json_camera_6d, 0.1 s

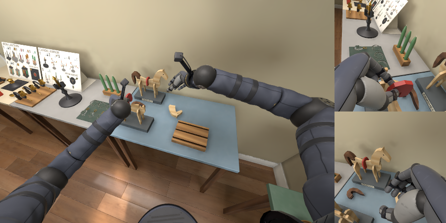R 14 -117 601, -63 38 67, 28 -70 66, 25, tips 15 27 125, 21 67 125, 4 66 125, -12 67 122, -28 69 109. L -224 -67 686, 24 -10 97, 95 24 -21, 0, tips 15 -37 124, 16 -56 125, 7 -45 63, -10 -43 56, -22 -42 51. Base. Camera 691, 0 -67 -74
{"right": {"position": [0.014, -0.117, 0.601], "rotation": [-0.725, -0.601, -0.336, 0.276, -0.701, 0.658], "gripper": 0.025, "thumb": [0.015, 0.027, 0.125], "index": [0.021, 0.067, 0.125], "middle": [0.004, 0.066, 0.125], "ring": [-0.012, 0.067, 0.122], "little": [-0.028, 0.069, 0.109]}, "left": {"position": [-0.224, -0.067, 0.686], "rotation": [0.206, -0.967, -0.153, 0.949, 0.235, -0.209], "gripper": 0.000, "thumb": [0.015, -0.037, 0.124], "index": [0.016, -0.056, 0.125], "middle": [0.007, -0.045, 0.063], "ring": [-0.010, -0.043, 0.056], "little": [-0.022, -0.042, 0.051]}, "base": [0.000, 0.000, 0.000]}

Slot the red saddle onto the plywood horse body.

{"right": {"position": [0.015, -0.117, 0.601], "rotation": [-0.725, -0.601, -0.336, 0.276, -0.701, 0.658], "gripper": 0.024, "thumb": [0.015, 0.027, 0.125], "index": [0.021, 0.067, 0.125], "middle": [0.004, 0.067, 0.125], "ring": [-0.012, 0.068, 0.122], "little": [-0.028, 0.069, 0.109]}, "left": {"position": [-0.223, -0.063, 0.689], "rotation": [0.184, -0.968, -0.168, 0.956, 0.216, -0.197], "gripper": 0.000, "thumb": [0.016, -0.050, 0.119], "index": [0.018, -0.044, 0.120], "middle": [0.007, -0.045, 0.063], "ring": [-0.011, -0.043, 0.056], "little": [-0.022, -0.042, 0.050]}, "base": [0.000, 0.000, 0.000]}
